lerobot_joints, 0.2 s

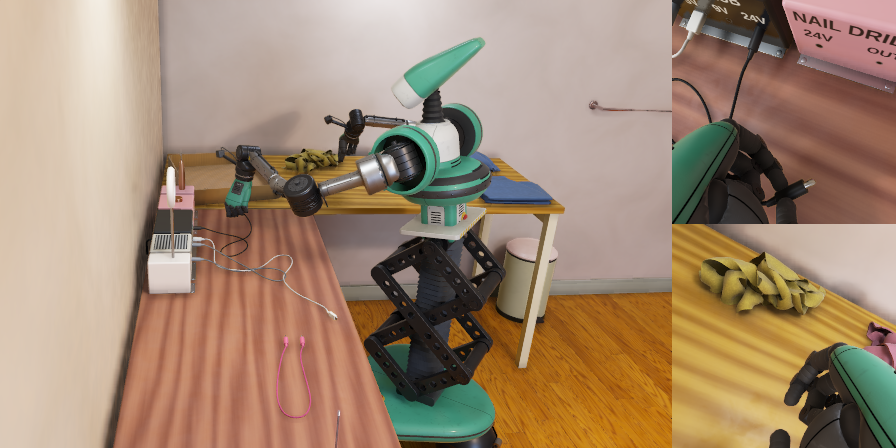R joints 70 63 -62 116 41 -99 106, 528 -311 131, 14 8 -99, 50 -86 0, 12, tips 17 28 106, 18 66 108, 6 44 74, -10 40 66, -21 39 59. L joints 69 33 -55 74 52 -96 126, 624 212 54, 16 -50 -85, 3 -86 51, 1, tips 18 -34 106, 19 -56 108, 7 -45 64, -10 -42 57, -21 -41 52. Torso joints 216. Base. Camera -614 1887 893, 42 -82 -38, -87 -48 7
{"right_j1.pos": 69.6, "right_j2.pos": 63.3, "right_j3.pos": -61.9, "right_j4.pos": 115.8, "right_j5.pos": 40.6, "right_j6.pos": -98.9, "right_j7.pos": 106.2, "right_grip.pos": 12, "right_thumb_x.pos": 17.1, "right_thumb_y.pos": 28.3, "right_thumb_z.pos": 106.2, "right_index_x.pos": 17.6, "right_index_y.pos": 66.2, "right_index_z.pos": 107.7, "right_middle_x.pos": 6.4, "right_middle_y.pos": 43.6, "right_middle_z.pos": 74.2, "right_ring_x.pos": -9.7, "right_ring_y.pos": 40.0, "right_ring_z.pos": 66.0, "right_little_x.pos": -20.9, "right_little_y.pos": 39.4, "right_little_z.pos": 59.4, "left_j1.pos": 69.0, "left_j2.pos": 33.4, "left_j3.pos": -54.8, "left_j4.pos": 73.8, "left_j5.pos": 52.0, "left_j6.pos": -96.1, "left_j7.pos": 125.8, "left_grip.pos": 1, "left_thumb_x.pos": 17.7, "left_thumb_y.pos": -34.3, "left_thumb_z.pos": 106.2, "left_index_x.pos": 18.6, "left_index_y.pos": -55.8, "left_index_z.pos": 108.1, "left_middle_x.pos": 6.7, "left_middle_y.pos": -45.0, "left_middle_z.pos": 64.2, "left_ring_x.pos": -9.9, "left_ring_y.pos": -42.4, "left_ring_z.pos": 57.3, "left_little_x.pos": -21.3, "left_little_y.pos": -41.4, "left_little_z.pos": 51.5, "t1.pos": 216.4, "forward.pos": 0.0, "left.pos": 0.0, "turn_left.pos": 0.0}

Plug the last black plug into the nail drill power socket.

{"right_j1.pos": 69.6, "right_j2.pos": 63.3, "right_j3.pos": -61.9, "right_j4.pos": 115.8, "right_j5.pos": 40.6, "right_j6.pos": -98.9, "right_j7.pos": 106.2, "right_grip.pos": 12, "right_thumb_x.pos": 17.1, "right_thumb_y.pos": 28.2, "right_thumb_z.pos": 106.2, "right_index_x.pos": 16.8, "right_index_y.pos": 65.9, "right_index_z.pos": 107.6, "right_middle_x.pos": 6.3, "right_middle_y.pos": 43.5, "right_middle_z.pos": 73.8, "right_ring_x.pos": -9.8, "right_ring_y.pos": 40.0, "right_ring_z.pos": 65.8, "right_little_x.pos": -21.2, "right_little_y.pos": 39.5, "right_little_z.pos": 58.7, "left_j1.pos": 66.9, "left_j2.pos": 34.1, "left_j3.pos": -51.5, "left_j4.pos": 72.0, "left_j5.pos": 52.6, "left_j6.pos": -94.9, "left_j7.pos": 133.5, "left_grip.pos": 0, "left_thumb_x.pos": 18.3, "left_thumb_y.pos": -38.4, "left_thumb_z.pos": 104.2, "left_index_x.pos": 19.1, "left_index_y.pos": -51.7, "left_index_z.pos": 105.9, "left_middle_x.pos": 6.7, "left_middle_y.pos": -45.0, "left_middle_z.pos": 63.4, "left_ring_x.pos": -10.0, "left_ring_y.pos": -42.5, "left_ring_z.pos": 57.5, "left_little_x.pos": -20.8, "left_little_y.pos": -41.5, "left_little_z.pos": 51.5, "t1.pos": 216.4, "forward.pos": -0.1, "left.pos": -0.1, "turn_left.pos": 0.0}
